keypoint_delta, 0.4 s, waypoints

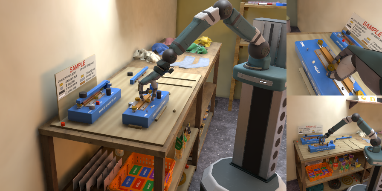R 28 604 1474, 2 98 -20, -99 0 -10, 18, tips 15 24 124, 15 70 125, 6 43 73. Base. Camera 701, 0 37 93, 100 -1 0

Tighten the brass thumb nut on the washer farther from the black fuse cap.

R496481488503501510495500505t500499500i500500500m500501500 B500500500
